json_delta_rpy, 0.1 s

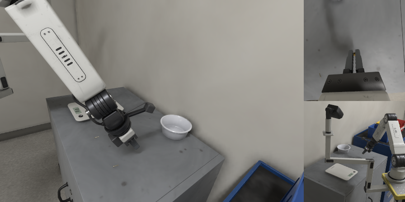R 642 81 54, 40 35 -85, 66 -75 0, 5. Camera 702 -290 389, -6 90 -43, 99 12 11

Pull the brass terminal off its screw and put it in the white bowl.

{"arm": {"position": {"x": 12.0, "y": 14.1, "z": 5.6}, "rotation": {"roll": -0.3, "pitch": 0.3, "yaw": -1.4}, "grip": 0.07}}
